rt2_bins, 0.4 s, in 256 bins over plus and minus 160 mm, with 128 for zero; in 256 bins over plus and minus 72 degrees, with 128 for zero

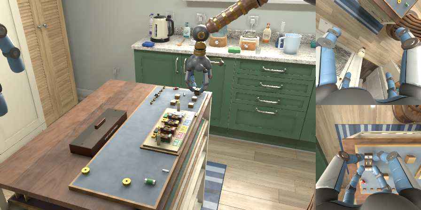R 568 -553 60, 0 0 -100, 58 81 0, 40, tips 0 -30 179, 30 0 179, 0 30 179, -29 -1 179. L 522 552 511, 0 0 -100, 0 -100 0, 195, tips 0 110 179, 110 0 179, 0 -110 179, -110 0 179. Base. Camera 92 719 664, 44 -77 -46, -87 -48 -2

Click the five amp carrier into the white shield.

0 128 128 128 128 128 128 226 128 132 126 124 127 126 127 123 126 133 129 125 128 128 128 128 128 128 0 128 128 128 128 128 128 128 128 128 128 128 128 128 128 128
